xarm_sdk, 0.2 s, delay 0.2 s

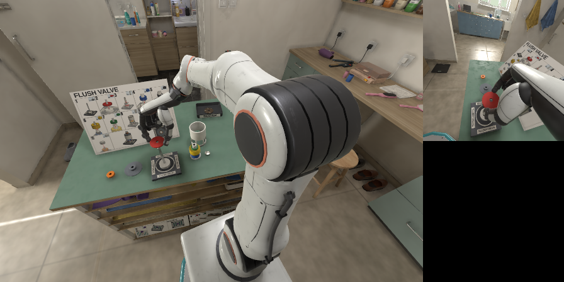R 485 172 183, -31 22 -93, 57 82 0, 33, tips 22 29 177, 21 101 178, 9 64 89, -14 61 80, -31 59 72. Camera 14 128 647, 62 -25 -75, -37 -93 0
arm.set_servo_cartesian([484.6, 171.5, 182.7, 179.7, -22.1, 145.3])
arm.set_gripper_position(205)
arm.move_thumb(21.5, 28.6, 176.6)
arm.move_index(20.9, 101.3, 177.7)
arm.move_middle(9.0, 64.1, 88.9)
arm.move_ring(-14.1, 61.1, 79.7)
arm.move_little(-31.1, 59.1, 72.2)

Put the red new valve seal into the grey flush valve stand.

arm.set_servo_cartesian([485.6, 173.8, 173.8, 179.7, -22.1, 145.3])
arm.set_gripper_position(108)
arm.move_thumb(22.7, 41.5, 174.6)
arm.move_index(22.4, 89.6, 175.6)
arm.move_middle(9.1, 64.1, 88.8)
arm.move_ring(-14.3, 61.5, 79.4)
arm.move_little(-30.4, 58.7, 72.5)
